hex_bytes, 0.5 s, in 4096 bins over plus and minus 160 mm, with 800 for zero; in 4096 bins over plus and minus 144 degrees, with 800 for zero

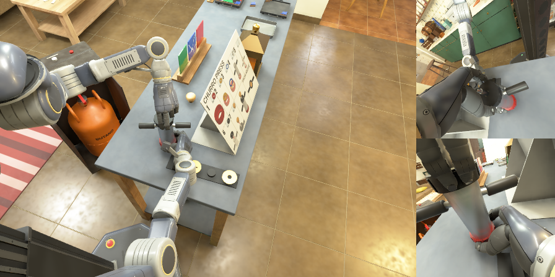R -130 855 529, -65 63 43, 53 -4 85, 59, tips 16 12 124, 24 87 128, 7 85 125, -10 43 56, -22 42 51. L -134 705 532, 0 100 0, -19 0 98, 59, tips 15 -6 125, 24 -81 126, 6 -81 125, -10 -43 56, -22 -42 51. Base. Camera 874, 3 84 54, 100 -3 0

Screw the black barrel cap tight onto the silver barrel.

7FC8027FD8008008008948008008008008008008008008008008008008008008008077FA7FB8027FE90D881800800800800800800800800800800800800800800800800800800
